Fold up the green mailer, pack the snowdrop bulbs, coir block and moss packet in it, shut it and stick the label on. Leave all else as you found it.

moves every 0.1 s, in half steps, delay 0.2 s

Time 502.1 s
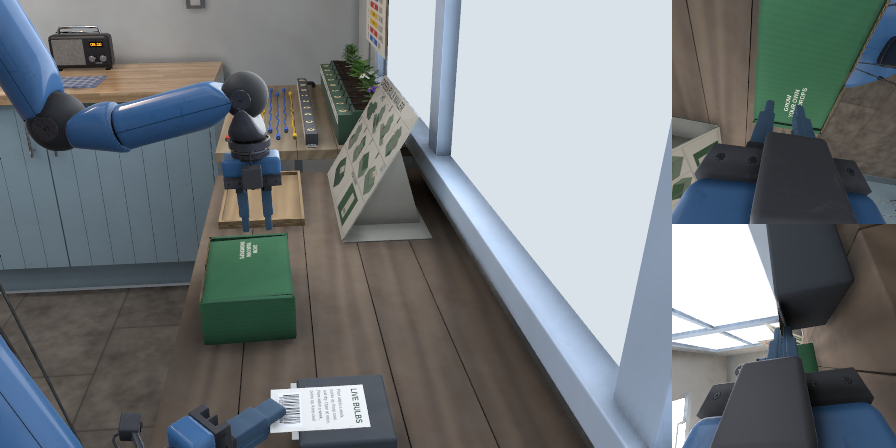C524 R481628401569500572500600500000e396567385 L464617505503600500401503489028e384570511

R500488500
R502476501
R504466501
R504460501
R504454501
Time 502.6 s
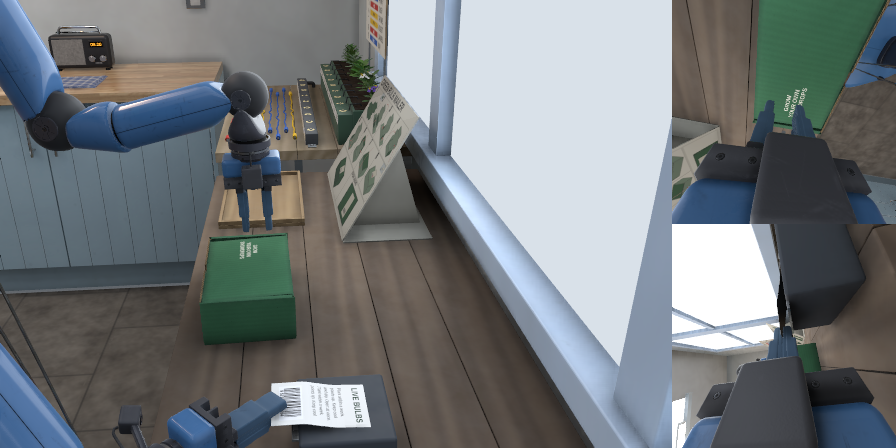C524 R481625401569500572500600500000e392569388 L464617505503600500401503489028e384570511

R500454506
R484470541500498500500
R467486578
R460494597
R459496601
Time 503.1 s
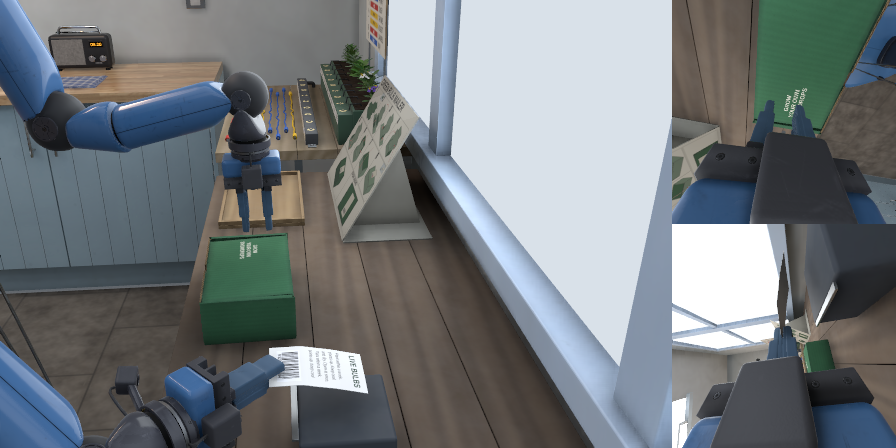C524 R480615407569501573500600499000e381574396 L464617505503600500401503489028e384570511

R457496598502498499500
R458496596
R460498595
R460498595500498500500
R460496597
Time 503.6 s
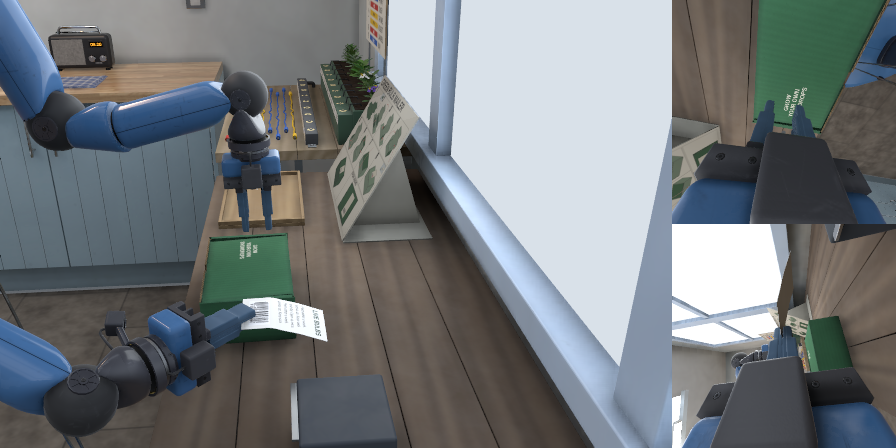C524 R468614434568500573500600500000e361576406 L464617505503600500401503489028e384570511

R460496597
R462500597
R464502598500498500500
R468506599
R470510598501498498500
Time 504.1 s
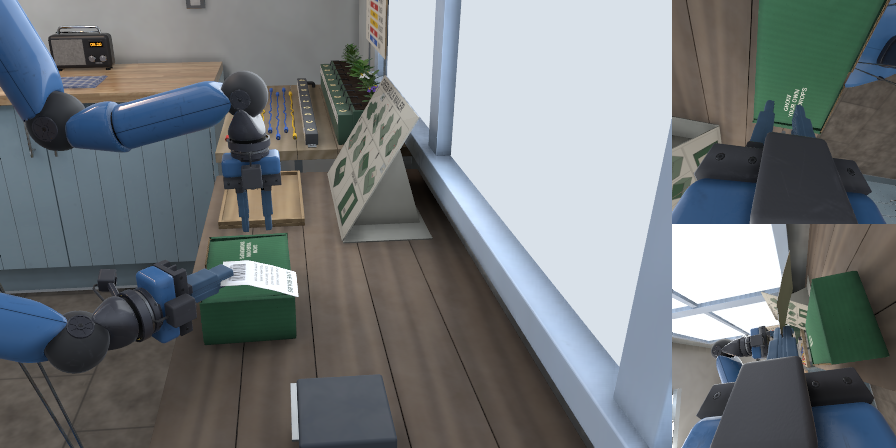C524 R458613460568500574500600500000e349575404 L464617505503600500401503489028e384570511

R473514601
R477516595500498500500
R485510560
R494506521498498501500
hold
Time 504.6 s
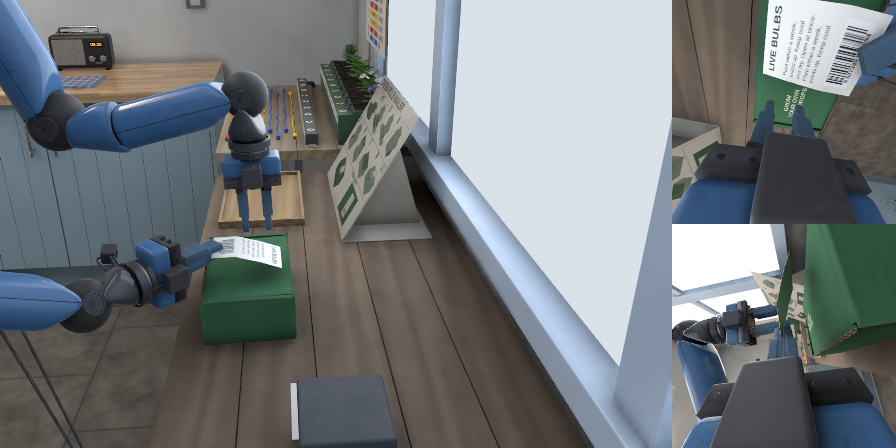C524 R450616486567499574500600501000e355576401 L464617505503600500401503489028e384570511

hold
hold
hold
R501514504500500506500 L501504484
R498526508499500512500 L502506470
